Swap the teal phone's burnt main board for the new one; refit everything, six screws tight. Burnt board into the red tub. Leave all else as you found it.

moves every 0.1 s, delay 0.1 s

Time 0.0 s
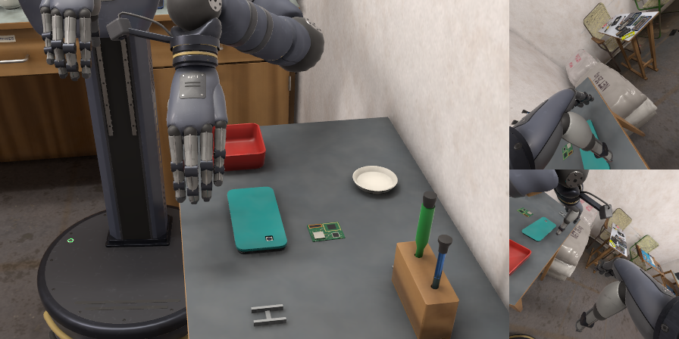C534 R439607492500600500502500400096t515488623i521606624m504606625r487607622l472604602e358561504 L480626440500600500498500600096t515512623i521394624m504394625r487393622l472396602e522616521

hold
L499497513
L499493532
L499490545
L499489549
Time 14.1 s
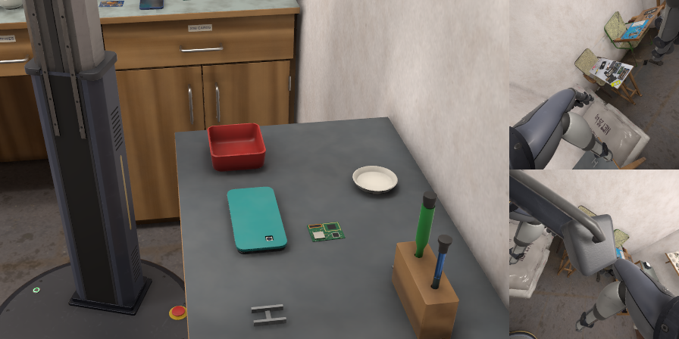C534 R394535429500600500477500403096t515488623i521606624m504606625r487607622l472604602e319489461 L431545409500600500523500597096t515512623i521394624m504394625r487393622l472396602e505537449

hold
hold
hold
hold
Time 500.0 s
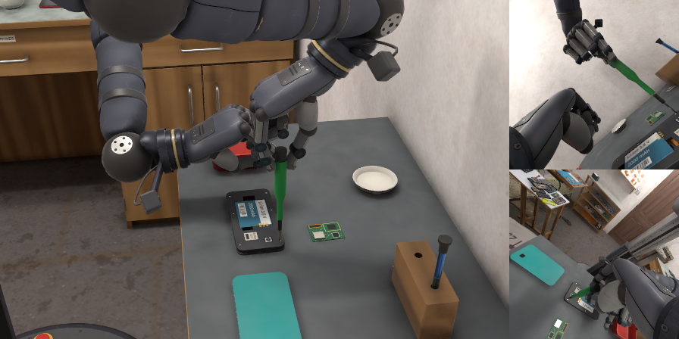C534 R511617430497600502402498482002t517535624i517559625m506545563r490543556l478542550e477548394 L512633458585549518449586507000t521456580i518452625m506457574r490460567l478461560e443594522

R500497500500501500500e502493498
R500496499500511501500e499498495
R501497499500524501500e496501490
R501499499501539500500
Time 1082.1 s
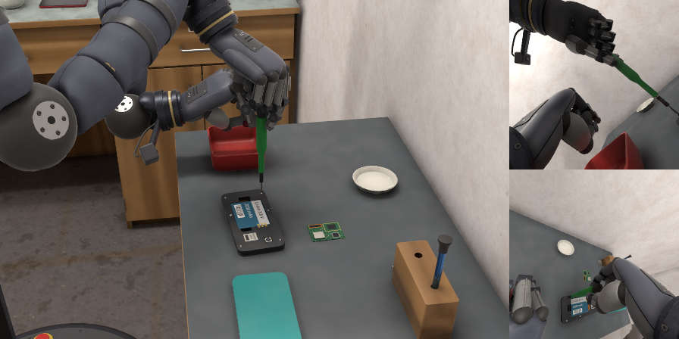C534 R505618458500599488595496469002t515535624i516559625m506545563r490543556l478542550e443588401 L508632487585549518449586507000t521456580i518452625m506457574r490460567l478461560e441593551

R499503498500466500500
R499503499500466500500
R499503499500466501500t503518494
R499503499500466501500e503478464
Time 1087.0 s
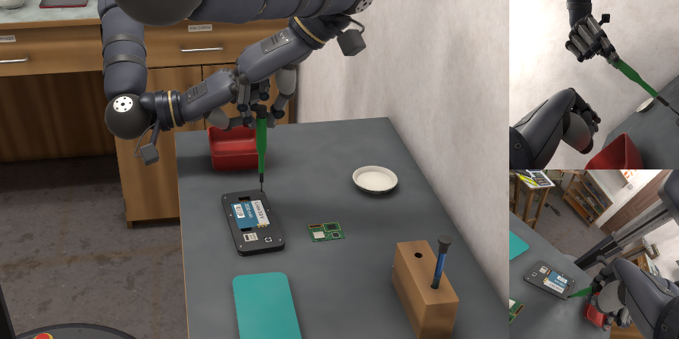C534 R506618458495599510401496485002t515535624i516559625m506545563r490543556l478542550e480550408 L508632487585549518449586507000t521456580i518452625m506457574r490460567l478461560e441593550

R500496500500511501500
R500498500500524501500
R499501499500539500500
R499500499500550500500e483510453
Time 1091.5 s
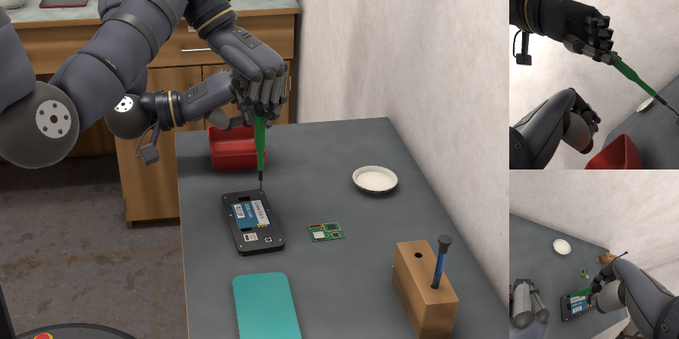C534 R505617458499599488590495456002t516535624i516559625m506545563r490543556l478542550e443590407 L508632487585549518449586507000t521456580i518452625m506457574r490460567l478461560e441593551

R500502500
R500502500
hold
hold
R500499500
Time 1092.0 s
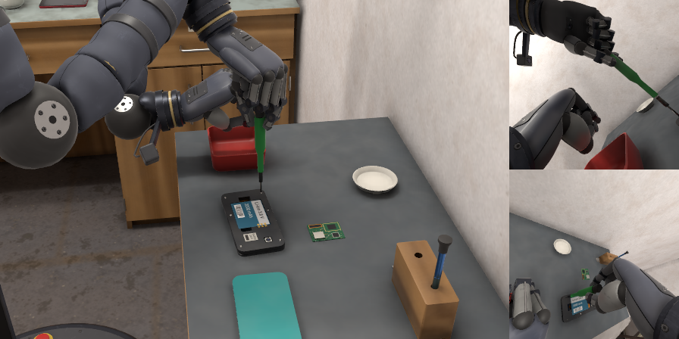C534 R505618458499599488590495456002t516535624i516559625m506545563r490543556l478542550e443590407 L508632487585549518449586507000t521456580i518452625m506457574r490460567l478461560e441593551

R500497500
hold
R500500500
R500502500
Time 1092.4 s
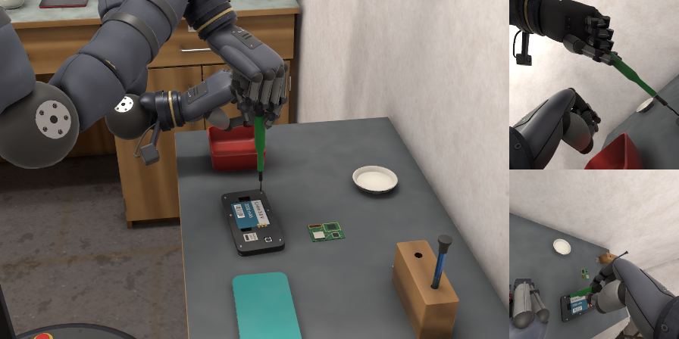C534 R505617458499599488589495456002t516535624i516559625m506545563r490543556l478542550e443590408 L508632487585549518449586507000t521456580i518452625m506457574r490460567l478461560e441593551

hold
R500502500
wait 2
R500499499
R500497499
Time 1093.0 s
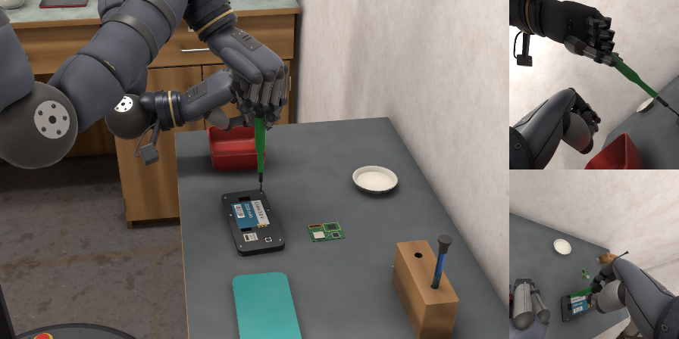C534 R505618458499599488589495456002t516535624i516559625m506545563r490543556l478542550e443590408 L508632487585549518449586507000t521456580i518452625m506457574r490460567l478461560e441593551

hold
R500500500
R500502500
R500502500
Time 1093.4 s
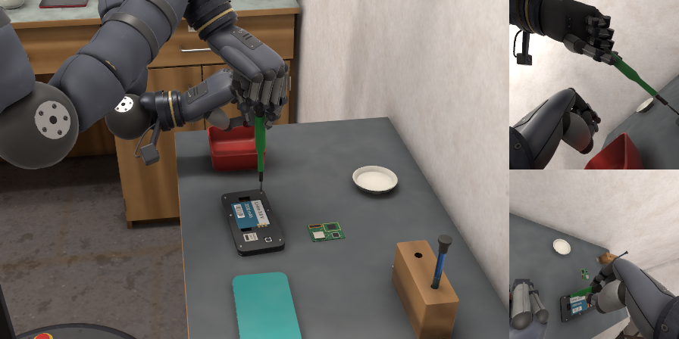C534 R505617458499599488589495456002t516534624i516559625m506545563r490543556l478542550e443590407 L508632487585549518449586507000t521456580i518452625m506457574r490460567l478461560e441593551

R500502500
hold
hold
R499499500
R500497500
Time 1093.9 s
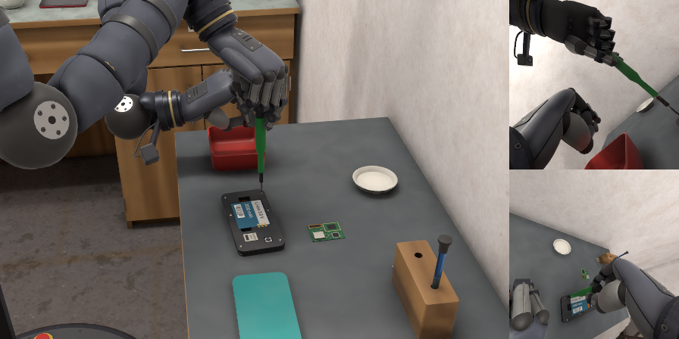C534 R505618458499599488589495456002t516534624i516559625m506545563r490543556l478542550e442590407 L508632487585549518449586507000t521456580i518452625m506457574r490460567l478461560e441593551

R500498500
R500500500
R500502500
R500502500
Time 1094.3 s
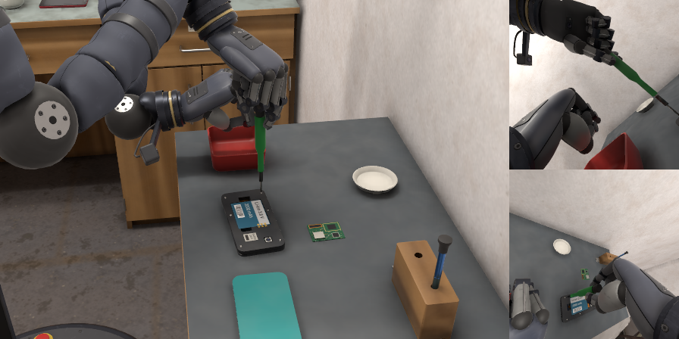C534 R505617458499599488590495456002t516534624i516559625m506545563r490543556l478542550e443590407 L508632487585549518449586507000t521456580i518452625m506457574r490460567l478461560e441593551

hold
R500501500
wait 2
R500499500
R500497500
R500498500
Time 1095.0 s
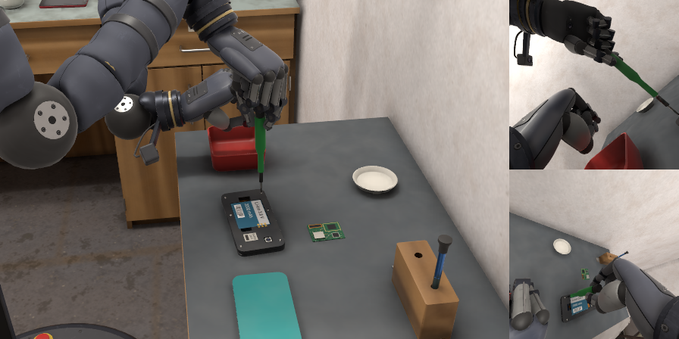C534 R505617458499599488589495456002t516534624i516559625m506545563r490543556l478542550e443590408 L508632487585549518449586507000t521456580i518452625m506457574r490460567l478461560e441593551

hold
R499502500e502499498
hold
R500502500
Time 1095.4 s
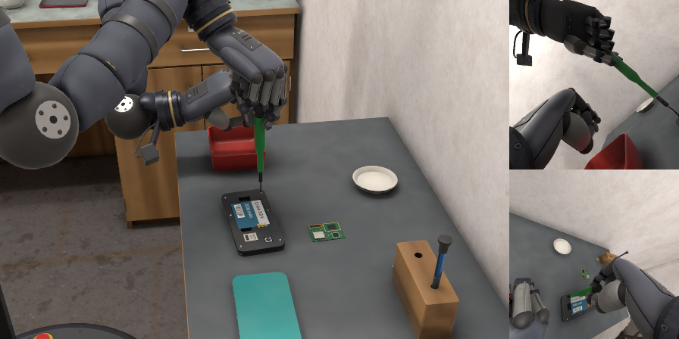C534 R505618458499599488590495456002t516535624i516559625m506545563r490543556l478542550e443590407 L508632487585549518449586507000t521456580i518452625m506457574r490460567l478461560e441593551

hold
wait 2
R500499500
R500497499
hold
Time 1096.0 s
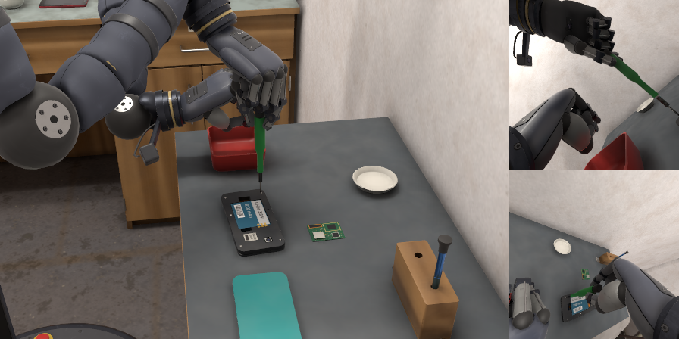C534 R505618458499599488590495456002t516534624i516559625m506545563r490543556l478542550e443590407 L508632487585549518449586507000t521456580i518452625m506457574r490460567l478461560e441593551

hold
R500499500
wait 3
R500501501
hold
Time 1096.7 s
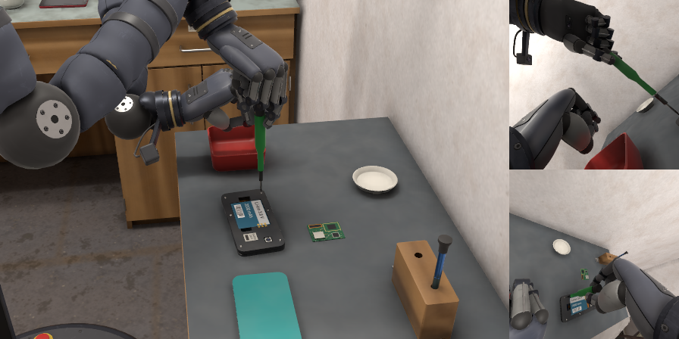C534 R505617458499599488589495456002t516534624i516559625m506545563r490543556l478542550e443590407 L508632487585549518449586507000t521456580i518452625m506457574r490460567l478461560e441593551

R500502500
R500502500
R500502500
hold
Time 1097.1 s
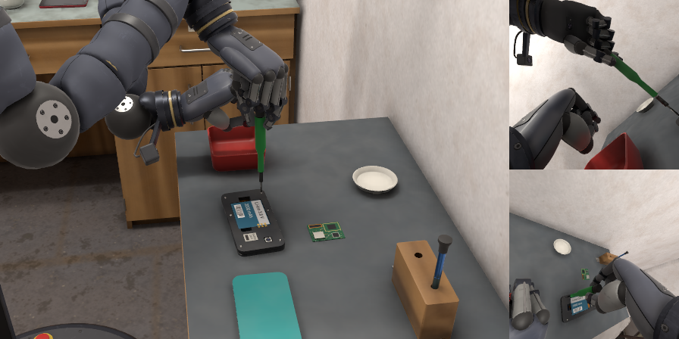C534 R505618458499599488590495456002t516535624i516559625m506545563r490543556l478542550e443590407 L508632487585549518449586507000t521456580i518452625m506457574r490460567l478461560e441593551

hold
R500499500
R500497500
hold
R500500500
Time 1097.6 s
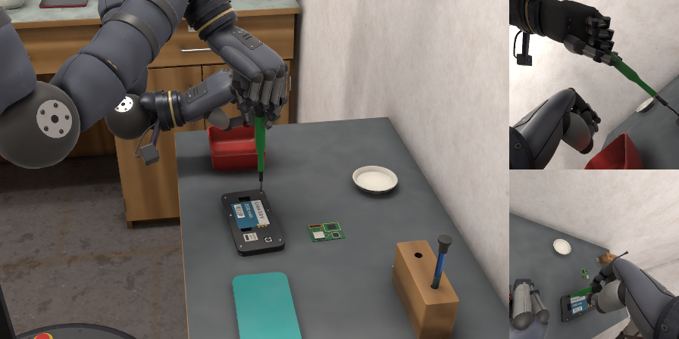C534 R505617458499599488589495456002t516534624i516559625m506545563r490543556l478542550e443590407 L508632487585549518449586507000t521456580i518452625m506457574r490460567l478461560e441593551

R500502500
R499502499
R499502499
R500501500
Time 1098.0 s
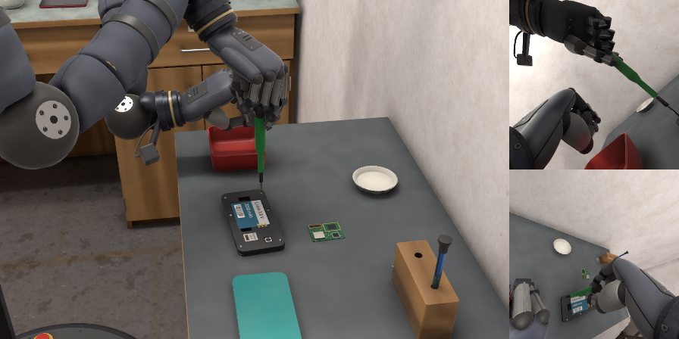C534 R505618458499599488590495456002t516535624i516559625m506545563r490543556l478542550e443590407 L508632487585549518449586507000t521456580i518452625m506457574r490460567l478461560e441593551

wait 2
R500499500
R500497500
hold
R500500500
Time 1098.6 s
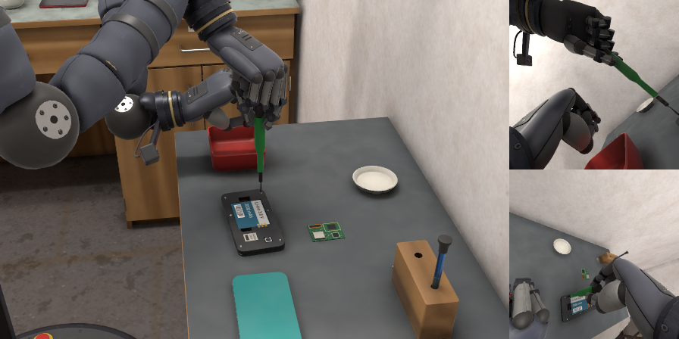C534 R505617458499599488589495456003t516534624i516559625m506545563r490543556l478542550e443590407 L508632487585549518449586507000t521456580i518452625m506457574r490460567l478461560e441593551

R500502500
hold
R500502500
hold
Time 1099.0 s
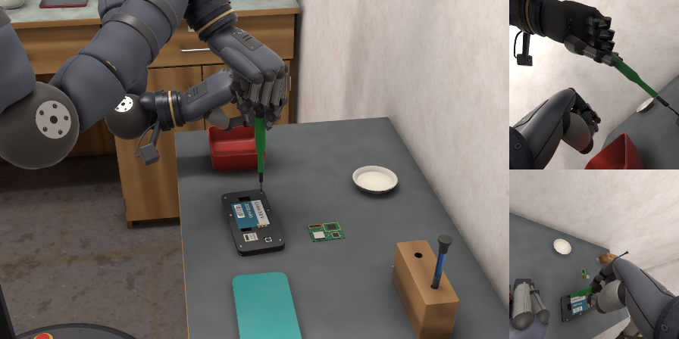C534 R505618458499599488590495456002t516535624i516559625m506545563r490543556l478542550e443590407 L508632487585549518449586507000t521456580i518452625m506457574r490460567l478461560e441593551

hold
R499502499
hold
R500503500
R500503500500499500500
R499503499500493500500
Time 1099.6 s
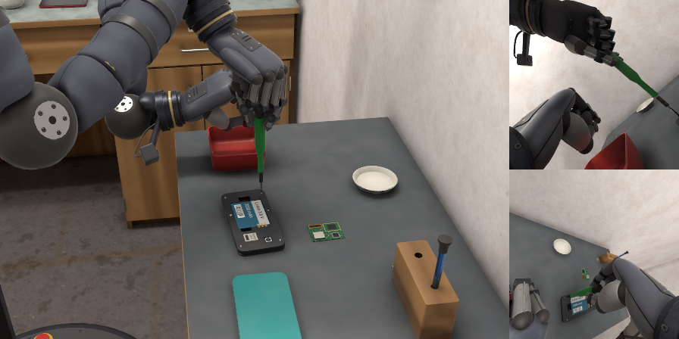C534 R505618458500599488590495456002t516535624i516559625m506545563r490543556l478542550e443590407 L508632487585549518449586507000t521456580i518452625m506457574r490460567l478461560e441593551

R499503498500486501500
R499503498500477501500
R500503498500470500500e500490463
R500503498500466500500
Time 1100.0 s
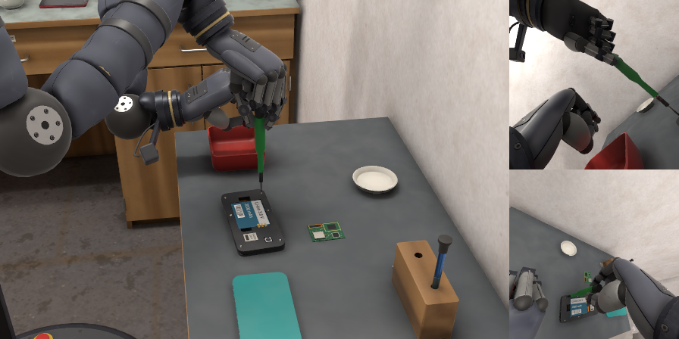C534 R505618458502599488598495480002t516535624i516559625m506545563r490543556l478542550e442588397 L508632487585549518449586507000t521456580i518452625m506457574r490460567l478461560e441593551

R500503498500466501500
R499503499500466501500
R499503499500465500500
R500503498501465500500e505475465
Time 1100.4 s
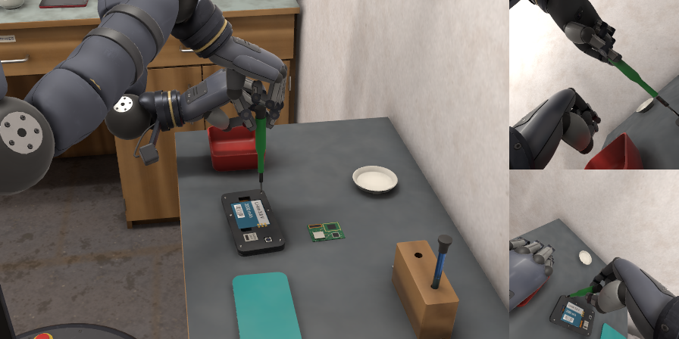C534 R505618458508599490596495529002t516535624i516559625m506545563r490543556l478542550e442581381 L508632487585549518449586507000t521456580i518452625m506457574r490460567l478461560e441593551

R500503498501467501500
R501503498500473501500
R500503499500480501500
R500503499501489500500
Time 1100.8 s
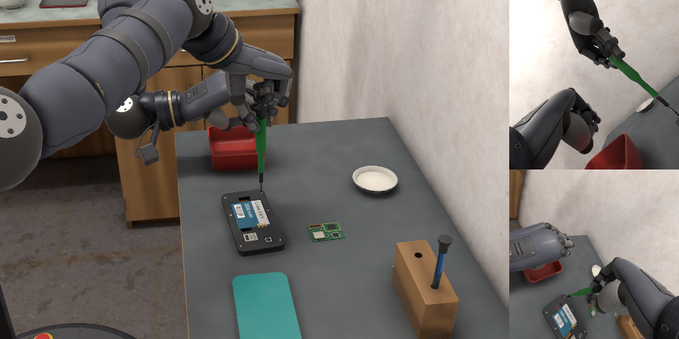C534 R506618457511599494575495566002t516535624i516559625m506545563r490543556l478542550e446572372 L508632486585549518449586507000t521456580i518452625m506457574r490460567l478461560e441593551

hold
hold
Rt501519493i503483494
R500503500500499501500
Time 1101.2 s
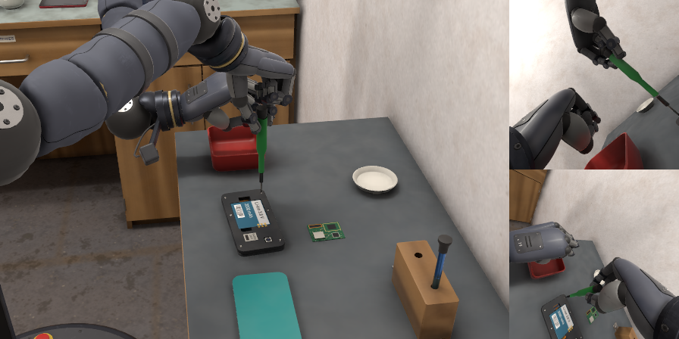C534 R506618457512599496570494571002t516535624i516559625m506545563r490543556l478542550e445571371 L508632487585549518449586507000t521456580i518452625m506457574r490460567l478461560e441593551

R500503500499493501500
R499503500499486501500
R500503499499477501500
R500504498500469501500
